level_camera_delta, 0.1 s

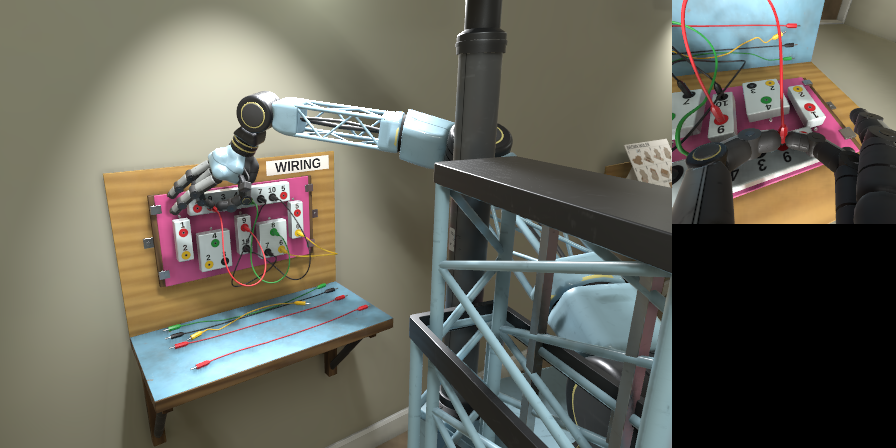R -305 279 1082, -51 83 23, -79 -34 -51, 4, tips 0 -16 158, 30 95 176, 0 12 161, -30 95 176. Base. Camera 1342, 0 29 96, 100 1 0

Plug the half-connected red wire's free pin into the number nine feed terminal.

R500500501500500500496t500516489i500499500m500476483r500499500 B500500500
